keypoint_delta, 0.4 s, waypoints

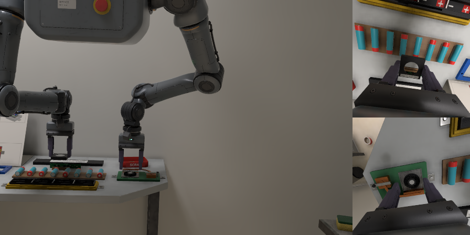R -152 415 1551, 0 100 0, -100 0 -8, 61. L -424 384 1568, 0 100 0, -100 0 -7, 57. Base. Camera 460, 1 14 99, 100 -5 0

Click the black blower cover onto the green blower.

R571464490501500501501500501 L589500494510501501491500500 B500500500
